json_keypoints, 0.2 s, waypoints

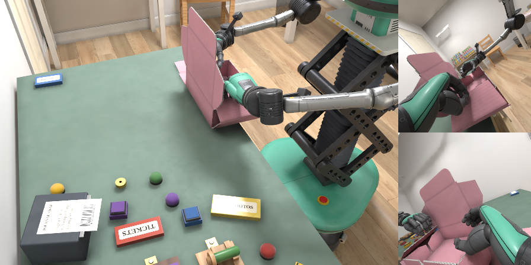R 502 -100 877, 23 94 -23, 91 -13 38, 43, tips 20 20 124, 21 78 126, 4 78 125, -11 81 122, -27 82 109. L 514 115 894, -2 -49 -87, 1 87 -49, 0, tips 16 -49 118, 21 -59 123, 4 -62 123, -13 -63 122, -27 -65 109. Base. Camera 886 799 1482, -26 -69 -68, -93 36 0
{"right": {"points": [474.5, -213.5, 905.4, 473.7, -96.2, 865.2, 531.0, -104.3, 889.2], "thumb": [19.8, 20.2, 124.3], "index": [20.9, 77.6, 125.6], "middle": [4.5, 78.0, 125.4], "ring": [-10.8, 81.0, 121.7], "little": [-27.0, 81.6, 108.9]}, "left": {"points": [515.8, 174.2, 998.5, 514.1, 124.0, 889.1, 513.8, 106.6, 898.9], "thumb": [16.4, -49.5, 118.0], "index": [20.8, -58.6, 123.1], "middle": [4.2, -62.0, 122.9], "ring": [-12.8, -62.6, 122.0], "little": [-27.2, -64.9, 109.0]}, "base": [0.0, 0.0, 0.000]}

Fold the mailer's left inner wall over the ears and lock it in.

{"right": {"points": [475.1, -213.1, 896.3, 472.4, -95.3, 856.4, 532.9, -104.0, 881.1], "thumb": [15.5, 16.4, 124.2], "index": [20.9, 77.8, 125.6], "middle": [4.5, 77.9, 125.4], "ring": [-12.6, 78.0, 121.4], "little": [-27.3, 81.2, 109.0]}, "left": {"points": [518.2, 179.7, 995.9, 515.7, 128.4, 886.4, 515.5, 104.0, 901.7], "thumb": [15.4, -37.5, 124.0], "index": [20.8, -60.6, 125.1], "middle": [4.2, -61.0, 124.9], "ring": [-12.8, -56.6, 122.0], "little": [-27.2, -59.9, 109.0]}}
